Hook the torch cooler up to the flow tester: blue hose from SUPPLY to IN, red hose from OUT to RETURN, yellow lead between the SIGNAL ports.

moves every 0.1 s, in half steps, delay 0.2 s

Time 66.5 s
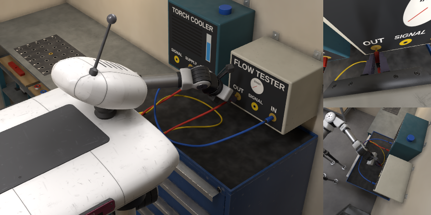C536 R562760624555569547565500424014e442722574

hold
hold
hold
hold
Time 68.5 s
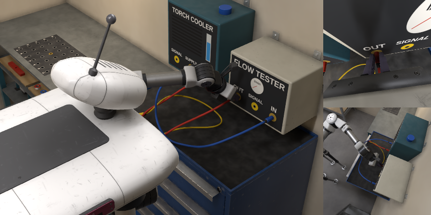C536 R564761626554570547565500424014e445722576

hold
hold
R500498500
hold
hold
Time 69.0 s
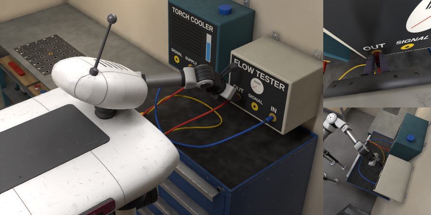C536 R564761626555569547565500424014e444722576

hold
R498498498500500500518
hold
hold
R498500500
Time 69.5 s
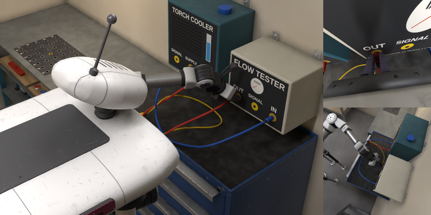C536 R564761626555569547565500424023e444722576

hold
hold
hold
hold
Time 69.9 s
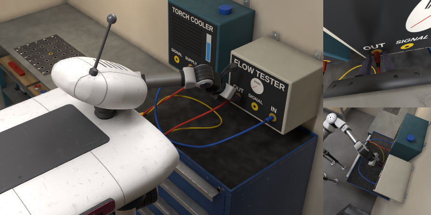C536 R564761626555569547565500424032e444722576

R494494495
R487486489
R476472479
R467464472498504500500
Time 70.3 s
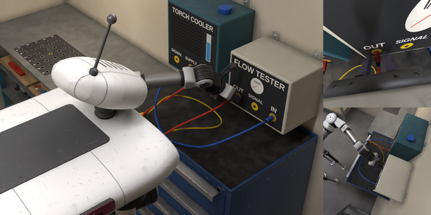C536 R563759625555569547565500424032e443721575

R461460474498510502500
R462464478496516504500
R471472485498516504500
R483484492498512504500
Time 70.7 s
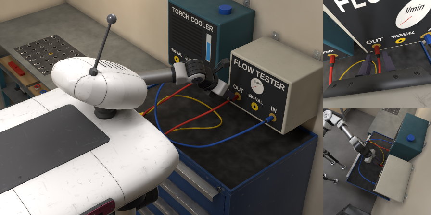C536 R555751620557570543560500420032e435720570

R492494497498508502500
hold
hold
hold
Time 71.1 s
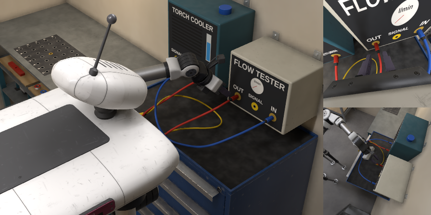C536 R553749619559571538555499417032e433721569

hold
hold
hold
R502500500
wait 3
B499502500
B494508500
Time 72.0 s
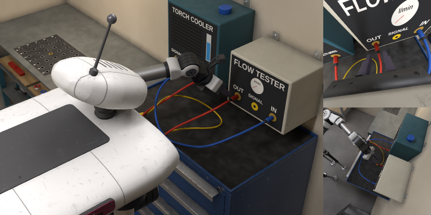C536 R553749619559572538555499417032e433721570

B487516500
B479524500
B473531500
B469536500
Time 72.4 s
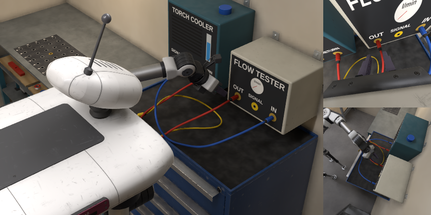C536 R546749621558572538555500417032e426721571

B467539500
B466539500
B467538500
B471534500
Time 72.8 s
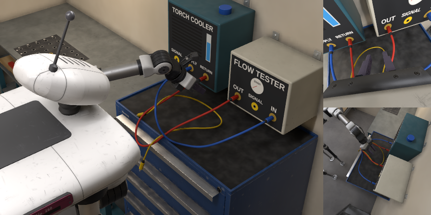C536 R525749625559572538555499417032e406721575

B476529500
B481521501
B488513500
hold
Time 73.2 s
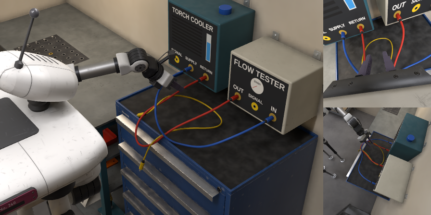C536 R509749628559571538555499417032e389721578

hold
hold
hold
hold
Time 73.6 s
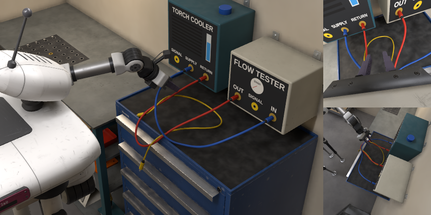C536 R508750628559572538555499416032e388721579

hold
hold
R496500496498508502500
R489500491497518506500
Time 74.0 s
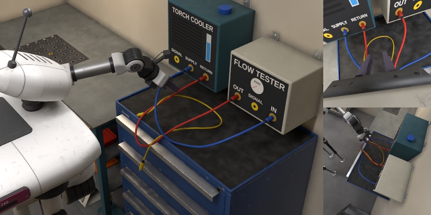C536 R508749628559572538555499417032e388721579

R482500484495534510500
R474502477492550515500
R469502471492560519500
R465502468491566523500
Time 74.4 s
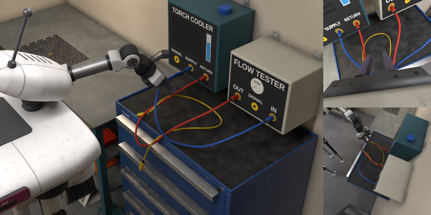C536 R504750625560577522535499406032e387726580

R465502466495568524500
R465502466497570524500
R463502466501570524500
R463502466505568525500
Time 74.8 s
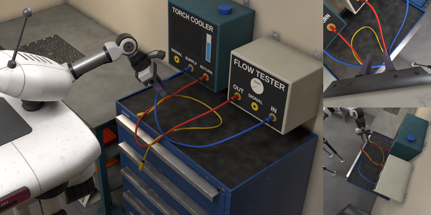C536 R497750618550586492488498401032e392730584

R463504468507568525500
R463506468509568525500
R465514468514568524500e518472500
R465524470516568520500e507464493
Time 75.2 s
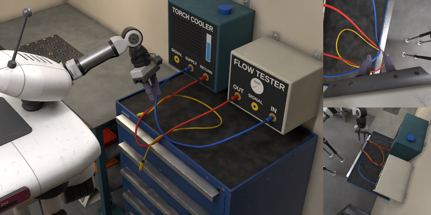C536 R489751611527594477443496418032e398728586

R467536470516568518500e499462488
R467548474518568516500e491472487
R469554474521568512500e485492490
R469554474521568510500e477510493
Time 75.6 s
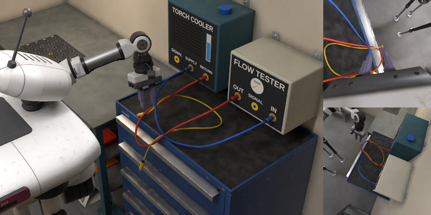C536 R482758605503598482411495455032e398721584

R469554474523568507500
R469556474524568505500
R469556474524568501500
R468556476522568498500
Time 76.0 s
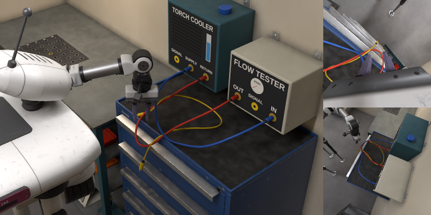C536 R476769600493600500400493501032e392725583

R472558479523566496500
R478562484521566492500
R490572495519562490500
R501580508517556490500
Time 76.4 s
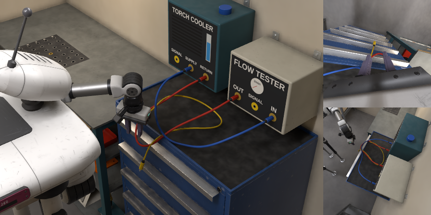C536 R470782595500598518412492547032e380735578

R512582515515550490500
R516578518511544491500
R512558515507530493500
R507536511505518494500
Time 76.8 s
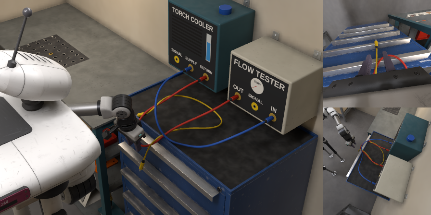C536 R472798598516595526435490575032e373749573

R505516507502510496500
R502508502
hold
R500502500
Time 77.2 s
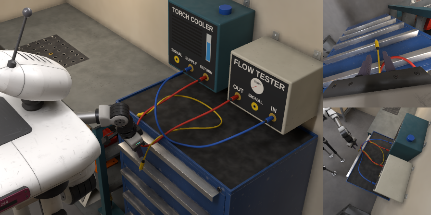C536 R473803599520594526442491581032e371753572

hold
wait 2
R500512502500500498500
R501528506
R503556510500500496500
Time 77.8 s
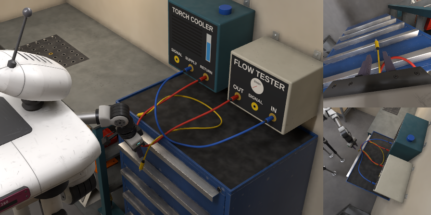C536 R473805599521594526441491581032e371754571

R504574515503500494500
R506574515503500494500
R511560513e504538498
R513542511e510528505
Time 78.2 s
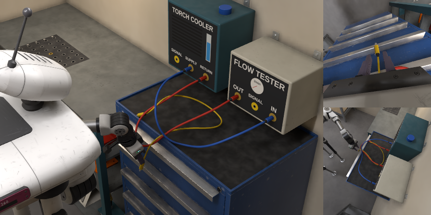C536 R474818602524593527441492581032e371761570

R511530511e508522505
R505516507e506512503
R502506502e500506500
Re498500500
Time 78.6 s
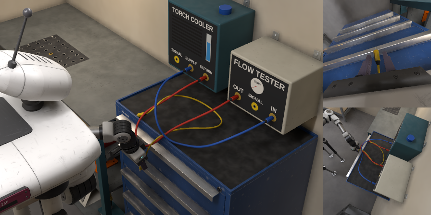C536 R476825604524593527441492581032e373766571

R500498500500500500468
hold
hold
hold
hold
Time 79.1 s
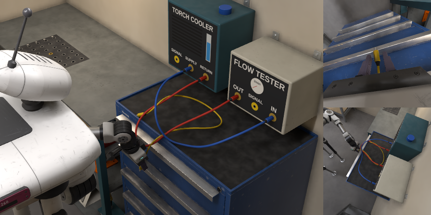C536 R476825604524593527441492581032e373766571

hold
hold
hold
Re498508498
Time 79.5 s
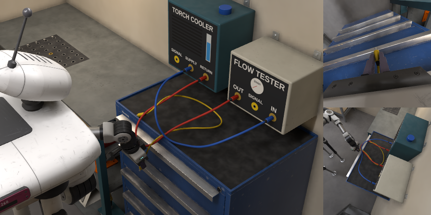C536 R476825604524593527441492581014e373766571

Re499530492
Re501544488
Re503548486
R498492498498498502500
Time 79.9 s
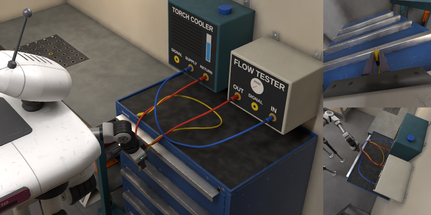C536 R476825604524593527441492581014e373771569

R493482491493492507500e508480515
R482460478484482518500e522448537
R473438467473474527500e533440546
R472422459462464532500
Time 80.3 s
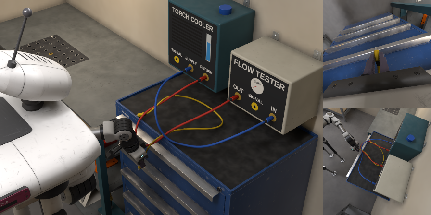C536 R474821602517596523437493577014e375769572

R479412453458456534500e555420554
R497408453459450528500e557426548
R519410458461444522500e562442543
R532414461462440514500
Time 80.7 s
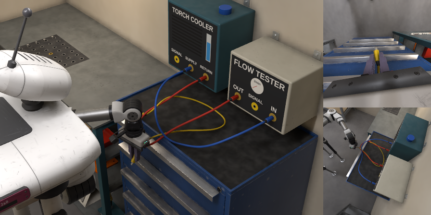C536 R470803593493600498418496557014e385755582

R540416460463438510500
R542414460461436506500
R542416462462436502500
R548422469466436498500
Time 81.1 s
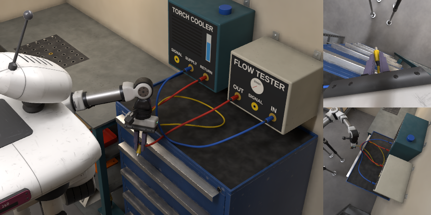C536 R478786585493594468401498517014e395748587

R555428474470434495500
R566436481475432493500
R574444490479432492500
R579448494483430490500
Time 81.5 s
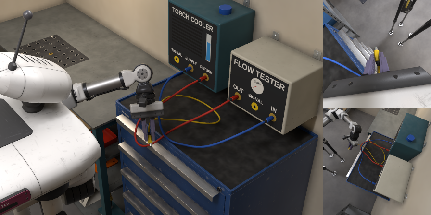C536 R489770579516585450405500470014e395744587

R581450497485430488500
R581450497487430487500e485468490
R581450497487428487500
R582456501492428485500
